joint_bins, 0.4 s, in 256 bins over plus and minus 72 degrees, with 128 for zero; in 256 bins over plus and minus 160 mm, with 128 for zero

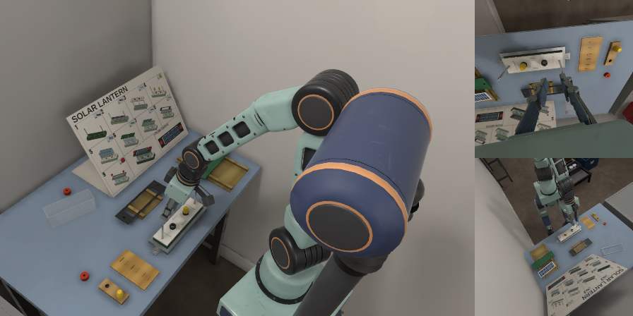R joints 20 6 29 139 2 20 -15, 396 70 153, 25 10 -96, -38 93 0, 32. Torso joints 360. Base. Camera -92 490 1025, 41 -59 -70, -72 -68 15

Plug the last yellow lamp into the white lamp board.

95 129 127 126 102 129 182 59 128 128 128 128
